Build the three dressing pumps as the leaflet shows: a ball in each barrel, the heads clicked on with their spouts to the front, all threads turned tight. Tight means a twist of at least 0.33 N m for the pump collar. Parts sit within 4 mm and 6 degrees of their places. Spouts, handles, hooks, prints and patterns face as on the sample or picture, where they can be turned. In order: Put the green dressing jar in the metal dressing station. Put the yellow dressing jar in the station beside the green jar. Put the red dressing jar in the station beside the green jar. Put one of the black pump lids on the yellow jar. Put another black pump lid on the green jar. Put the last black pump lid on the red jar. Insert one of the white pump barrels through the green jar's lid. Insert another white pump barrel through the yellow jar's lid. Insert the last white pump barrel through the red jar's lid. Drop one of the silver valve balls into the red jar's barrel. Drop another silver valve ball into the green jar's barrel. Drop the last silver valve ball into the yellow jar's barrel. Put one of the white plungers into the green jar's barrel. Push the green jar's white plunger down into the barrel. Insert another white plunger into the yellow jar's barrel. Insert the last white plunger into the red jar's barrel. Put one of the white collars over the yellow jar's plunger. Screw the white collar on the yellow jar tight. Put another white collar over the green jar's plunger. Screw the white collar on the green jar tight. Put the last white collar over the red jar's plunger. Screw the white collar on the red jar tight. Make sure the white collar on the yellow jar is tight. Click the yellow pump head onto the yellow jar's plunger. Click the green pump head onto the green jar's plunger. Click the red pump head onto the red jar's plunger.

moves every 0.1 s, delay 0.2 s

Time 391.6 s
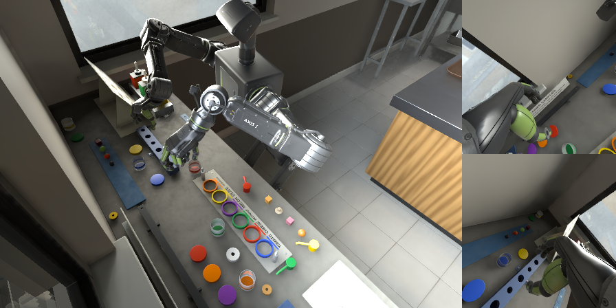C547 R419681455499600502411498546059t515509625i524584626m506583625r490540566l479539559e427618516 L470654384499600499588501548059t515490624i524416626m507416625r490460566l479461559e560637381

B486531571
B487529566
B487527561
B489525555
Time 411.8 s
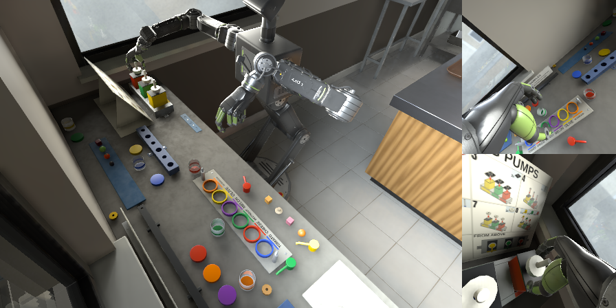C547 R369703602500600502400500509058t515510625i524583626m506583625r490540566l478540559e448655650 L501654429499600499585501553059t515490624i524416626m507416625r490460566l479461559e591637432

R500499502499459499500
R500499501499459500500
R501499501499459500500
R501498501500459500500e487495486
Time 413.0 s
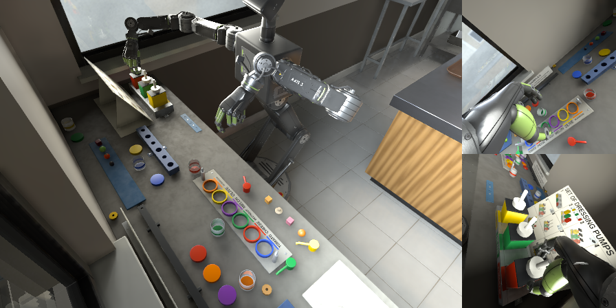C547 R369703603498600499494499400058t515510625i524583626m506583625r490540566l479539560e440656641 L500654429499600499585501553059t515490624i524416626m507416625r490460566l479461559e591637432

hold
hold
R501500499
R501500500
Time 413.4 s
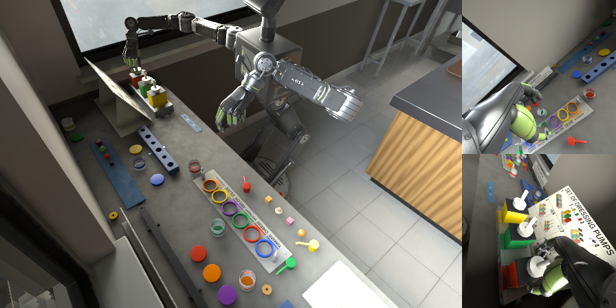C547 R369703603499600499494499400058t515510625i524583626m506583625r490540566l479539560e440656640 L500654429499600499585501553059t515490624i524416626m507416625r490460566l479461559e591637432

R501499500e499497498
Re498496498
hold
Rt500502500i500498500m500498500
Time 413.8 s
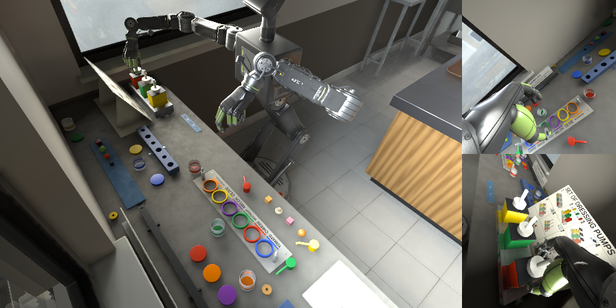C547 R369703603499600499494499400058t515510625i524583626m506583625r490540566l479539560e440655640 L500654429499600499585501553059t515490624i524416626m507416625r490460566l479461559e591637432

R501499500t500511500i500489500m500488500
R500499500t500511500i500489500m500488500
R500499500t500511500i500489500m500496500
Rt500500499i500498499m500499499
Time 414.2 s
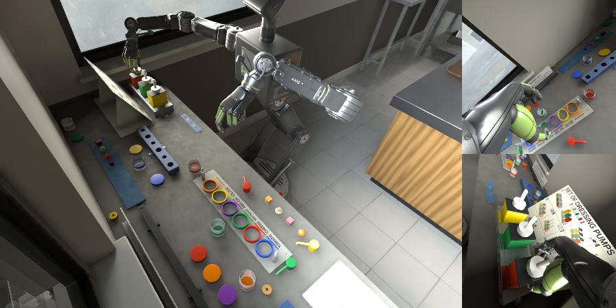C547 R368703603499600499494499400046t515516625i524577626m507577626r490540566l479539560e440655640 L500654429499600499585501553059t515490624i524416626m507416625r490460566l479461559e591637432

Rt501511498i499495499m500494498r500500498l500501498
Rt502520495i499490497m499488496r500500497l500500497
Rt502526493i498487497m499487496l501500497
Rt502525494r500500497l501500497
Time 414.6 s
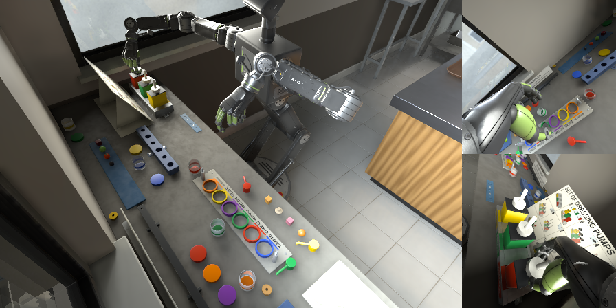C547 R368703603499600499494499400041t515518624i524573626m507575625r490540565l479539559e440655640 L500654429499600499585501553059t515490624i524416626m507416625r490460566l479461559e591637432

R501498500500508500500t502526493i498486497m500486496r500500497
R502499499500519500500r500500497l500500498
R502499500500531501500r500500497l500500498
R502499500500539501500
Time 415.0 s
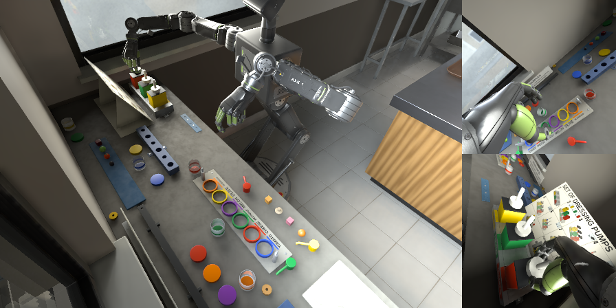C547 R368703602499600500485499401039t515519624i524572625m506574625r490540561l479539555e440655641 L500654429499600499585501553059t515490624i524416626m507416625r490460566l479461559e591637432

R502499500500542501500r500501497l500501498
R502499499500541501500
R501499499500540500500
R500499499500539500500t502525494r499501499l500501499
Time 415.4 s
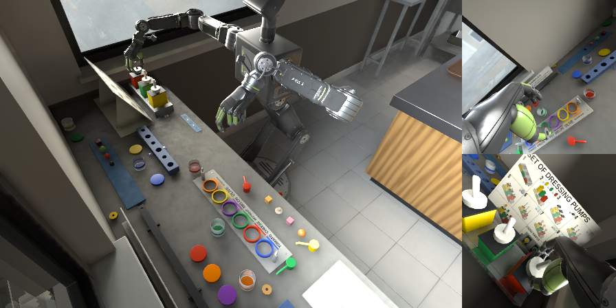C547 R368703602498600501434499425039t515519624i524573625m506574625r490540558l479540553e450656652 L501654429499600499585501553059t515490624i524416626m507416625r490460566l479461559e591637432

R500499499500539501500
R501499499500541501500
R501499499500545500500r500501499l500501499e488493487
R500499500500547500500
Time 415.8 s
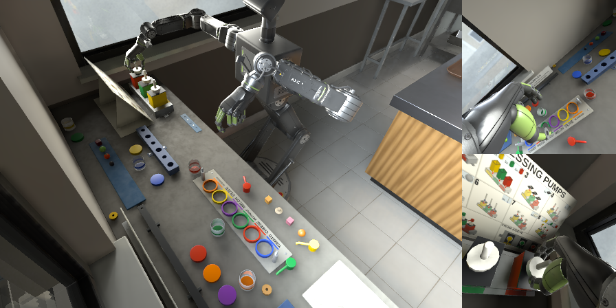C547 R368704602499600501403499474039t514519624i524572625m506574625r490541557l478541552e453657655 L500654429499600499585501553059t515490624i524416626m507416625r490460566l479461559e591637432

R500499499501548501500
R500499499501549501500e474490467
R500499500501550500500
R500499500501550500500
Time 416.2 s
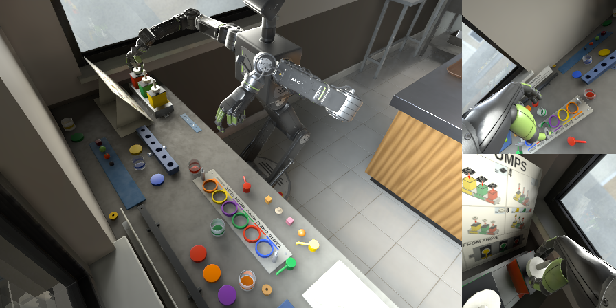C547 R368704601500600501410499543039t514519624i524572625m506574625r490542556l478542551e446654648 L500654429499600499585501553059t515490624i524416626m507416625r490460566l479461559e591637432

R500499500501549500500e477492456
R500499500500549500500
R500499500500549500500
R500499499500545500500
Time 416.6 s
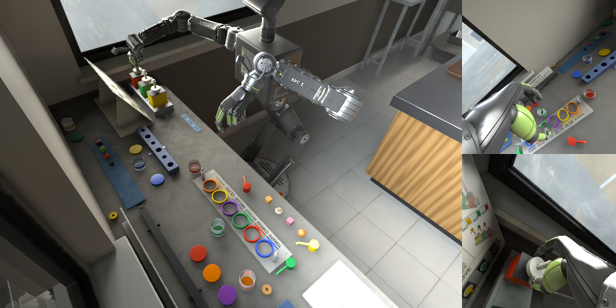C547 R368704601501600501462499592039t514519624i524572625m506574625r490542556l478542551e435650631 L500654429499600499585501553059t515490624i524416626m507416625r490460566l479461559e591637432

R501499499501536500500
R502499500500524500500t502515497i499493498m500492498
R502498500500511500500t500501500i500499500m500499500
R501498501500498500500t500498500i500502500m500502500
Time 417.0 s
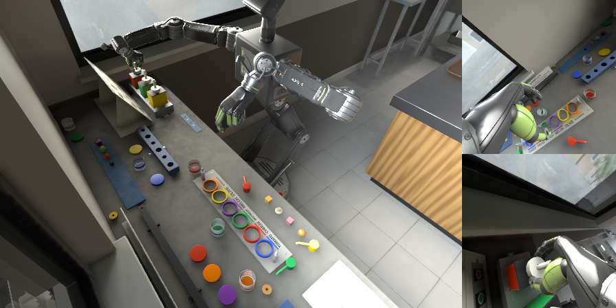C547 R367704601502600501522499598039t514519624i524572625m506574625r490542556l478542551e429652613 L500654429499600499585501553059t515490624i524416626m507416625r490460566l479461559e591637432

R501499500500484500500t500496500i500504500m500504500
R501499501500472500500t500492500i500510500m500509500r500499502l500499501e507494527
R502499501500461500500t501492500i500511500m500510500r500499504l501498503
R503499500499454499500t501496500i500507500m500505500l501498506
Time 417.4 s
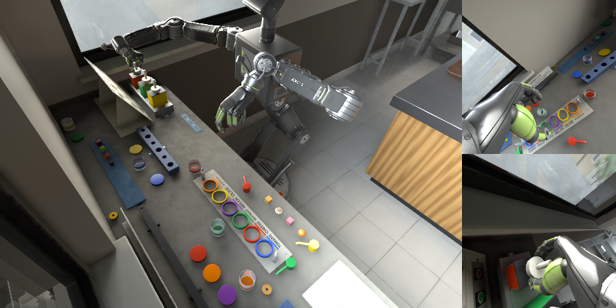C547 R367704601501600501511499599046t513516624i524576625m506578625r490542556l478542551e429652613 L500654429499600499585501553059t515490624i524416626m507416625r490460566l479461559e591637432

R503499500499452499500i500502500m500501500r500499506l500500504e518497542
R502499501500452500500i500499500m500498500l500499503
R502499501500451499500r500499505l500500502
R502499500499451499500i500499500r500500502
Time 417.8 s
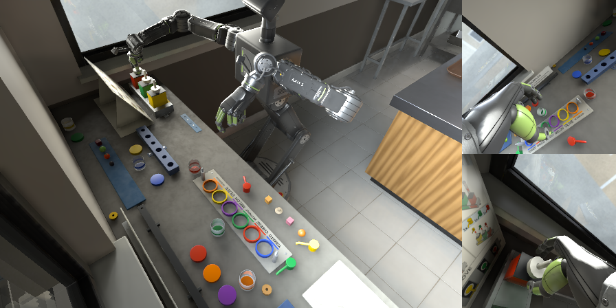C547 R368704601501600501445499584060t514510624i524585625m506584625r490540562l478540556e435650631 L501654429499600499585501553059t515490624i524416626m507416625r490460566l479461559e591637432

R502499500499452500500r500500502l500500502
R502499501499453500500
R502499502499453499500
R502499502499455499500l501500501
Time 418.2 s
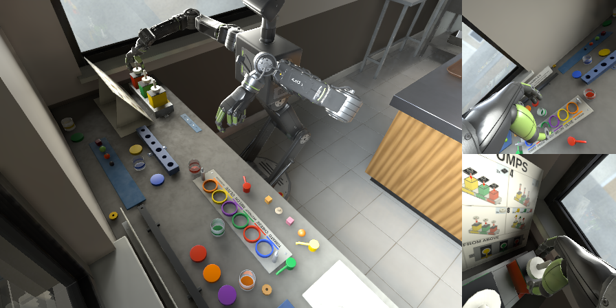C547 R368704601500600502403499525058t514510624i524584625m506583625r490540566l478540559e446654648 L501654429499600499585501553059t515490624i524416626m507416625r490460566l479461559e591637432

R501499502499458500500
R501499501499460500500
R501499501499461500500
R501499501500461500500e493496492
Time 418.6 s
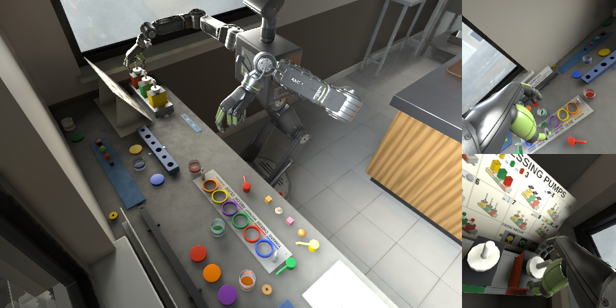C547 R369704602499600501408500460058t514510624i524584625m506583625r490540566l479539560e453657655 L500654429499600499585501553059t515490624i524416626m507416625r490460566l479461559e591637432

R500499502500460500500
R500498501500458500500
R501499500499458500500t501507500i500493500m500493500
R501498500499463500500t501512500i500488500m500488500e476496470
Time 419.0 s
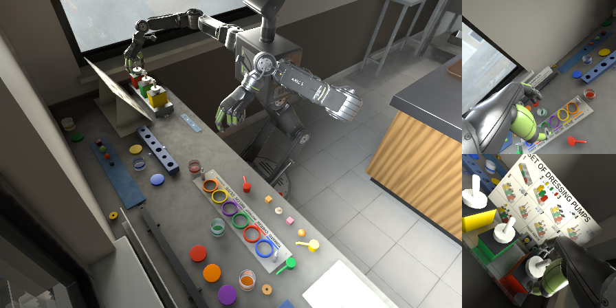C547 R368704603499600500447500415058t514510624i524584625m506583625r490540566l479539560e450656652 L500654429499600499585501553059t515490624i524416626m507416625r490460566l479461559e591637432

R502498500500472500500t500512500i500488500m500488500
R502498500500485501500t500509500i500495500m500495500
Rt500504499m500498499
Rt501514497i499493498m500494497r500500498l500500498
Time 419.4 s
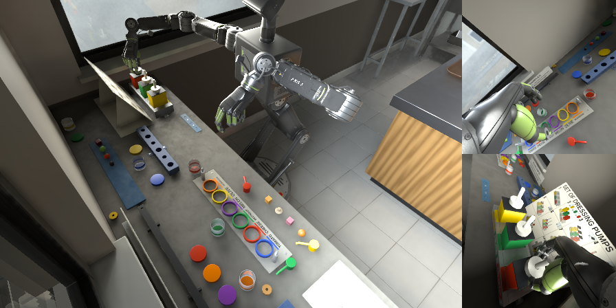C547 R368704602499600499492499400041t515517625i524574626m506574626r490540566l479539560e440655641 L500654429499600499585501553059t515490624i524416626m507416625r490460566l479461559e591637432

Rt501523494i498488497m500488496r500500497
Rt501525494i498487497r500500497l501500497
R501498500t501526493i498485497m499486496r500500497
Rr500500497l501500498
Rr500500497l500500498
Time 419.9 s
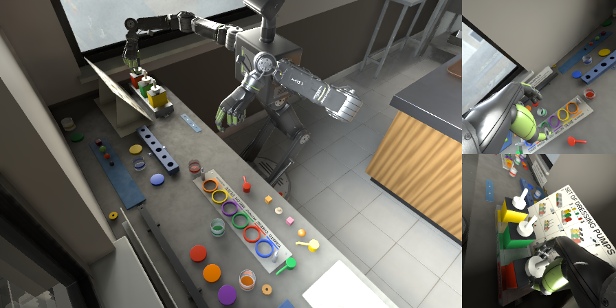C547 R368704603498600499494499400039t515519624i524574625m506573625r490540564l479540557e440655640 L500654429499600499585501553059t515490624i524416626m507416625r490460566l479461559e591637432

R501497501500500500500r500500497l500500498
hold
Rr500501497l500501498
hold
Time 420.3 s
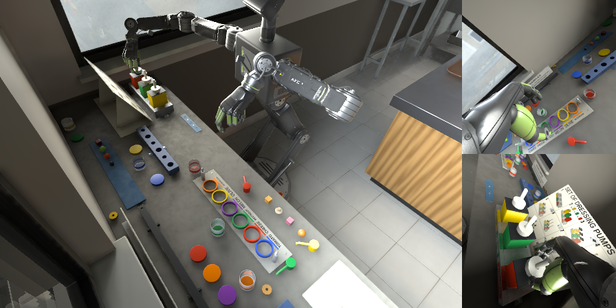C547 R368704603499600499494499400039t515519624i524574625m505573625r490540560l479540555e440655640 L500654429499600499585501553059t515490624i524416626m507416625r490460566l479461559e591637432

hold
R502498500500511500500m501487496r499501499l500501498
R502498500500523500500
R503498500500534500500
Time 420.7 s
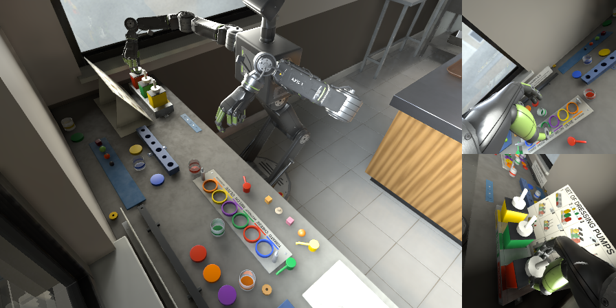C547 R368704603499600499494499400039t515519624i524574625m505573625r490540558l479541553e440655640 L500654429499600499585501553059t515490624i524416626m507416625r490460566l479461559e591637432

R503498500501541501500r500501499
R502498499500542501500
R501499498500540501500
R501499498500539500500t503526493i498486497r500502499
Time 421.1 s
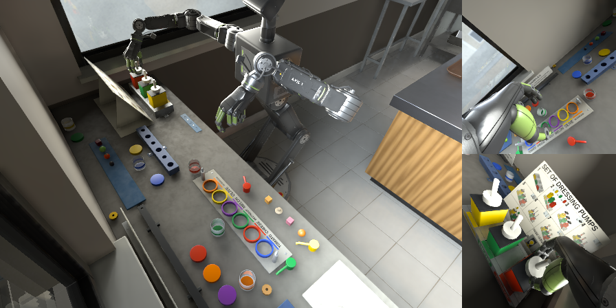C547 R368704603499600501449500414039t514519624i524573625m506573625r490541557l478541551e449656651 L500654429499600499585501553059t515490624i524416626m507416625r490460566l479461559e591637432

R501498499500540500500
R501498499500540501500
R501498499500542501500
R501498499500545500500e485491484
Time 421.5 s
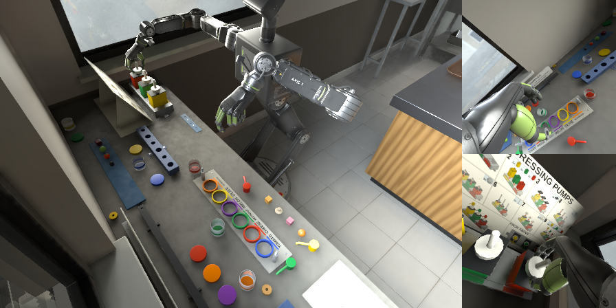C547 R368704602499600501409500458039t514519624i524573625m506573625r490543556l478541551e453657655 L500654429499600499585501553059t515490624i524416626m507416625r490460566l479461559e591637432

R500498499501547500500t505526493
R499498499501549501500
R500500500501550500500e473487464
R500499500501549500500
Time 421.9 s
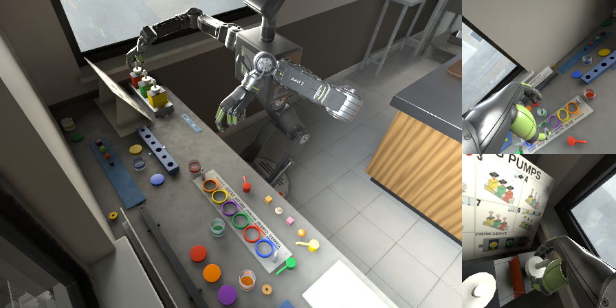C547 R368703602499600501402499522039t514519624i524573625m506573625r490543556l478541551e448654650 L500653429499600499585501553059t515490624i524416626m507416625r490460566l479461559e591637432

R500498500501549500500
R500499500500550500500
R500499500500550500500
R500499500501549500500e482500451
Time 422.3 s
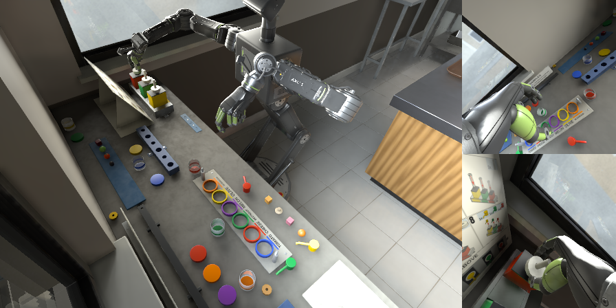C547 R368704601500600501442499582039t515519624i524573625m506573625r490543556l478541551e437650634 L500654429499600499585501553059t515490624i524416626m507416625r490460566l479461559e591637432

R501499500501542500500
R501498500500533500500t503523494i498487497m499488496
R502498501500520500500t501511498i499494499m500495498
R502498501500508500500t500499500i500501500m500501500
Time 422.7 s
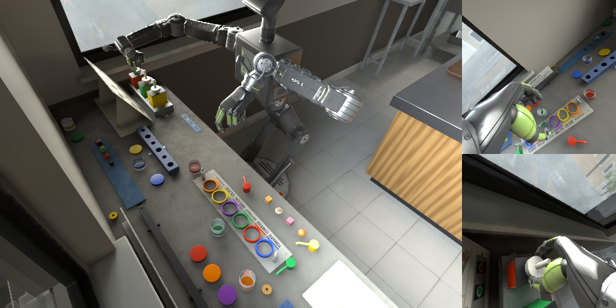C547 R367704601501600501509499600039t515519624i524573625m506573625r490543556l478541551e429650616 L500654429499600499585501553059t515490624i524416626m507416625r490460566l479461559e591637432

R502498501500494500500t500498500i500503500m501503500
R502498500500481499500t500496500i500504500m500504500
R501498500500468499500t500491500i500510500m500510500r500499502l500499502
R501499500499458500500t500493500i500508500r500498506l500498505
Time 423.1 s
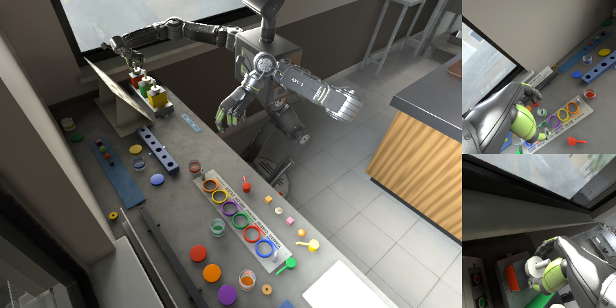C547 R368704601501600501523499597043t515517624i524575626m506575625r490543556l478541551e428651612 L500654429499600499585501553059t515490624i524416626m507416625r490460566l479461559e591637432

R502499501499453500500t500496500i500504500r500498504l500499504e517494544
R503499501500451499500m500501500r500497504
R503499500500451499500m500499500r500498504l501500502
R503499500499452499500
